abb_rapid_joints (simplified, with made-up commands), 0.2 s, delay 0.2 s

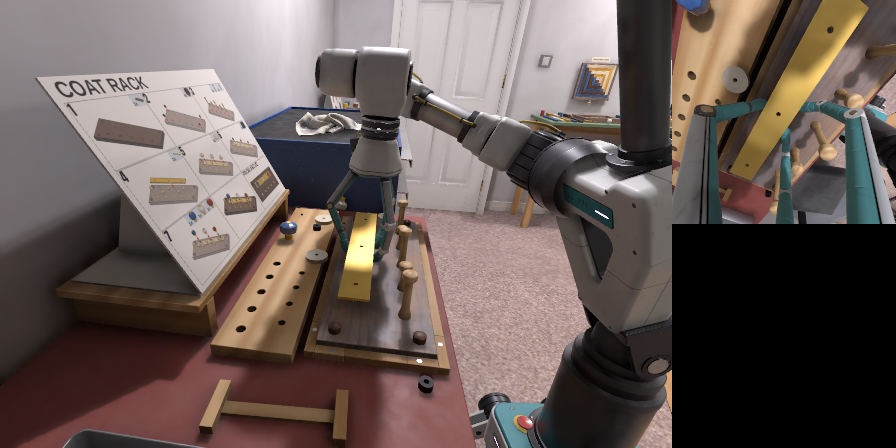R joints 134 37 -91 113 -71 94 84, 492 -61 51, 3 0 -100, -99 13 -3, 49, tips 0 -35 199, 23 17 198, -24 17 198. Torso joints 103. Base. Camera 551 505 362, 0 -91 -42, -100 -1 3
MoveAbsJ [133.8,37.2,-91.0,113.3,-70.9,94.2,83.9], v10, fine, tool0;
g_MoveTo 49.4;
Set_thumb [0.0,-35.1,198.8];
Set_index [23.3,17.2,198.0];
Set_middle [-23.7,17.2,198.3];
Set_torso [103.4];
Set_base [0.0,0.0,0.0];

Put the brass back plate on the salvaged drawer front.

MoveAbsJ [132.9,37.2,-91.5,113.9,-72.0,93.4,84.3], v30, fine, tool0;
g_MoveTo 34.6;
Set_thumb [0.0,-26.0,197.1];
Set_index [19.5,11.6,196.7];
Set_middle [-19.9,11.5,196.9];
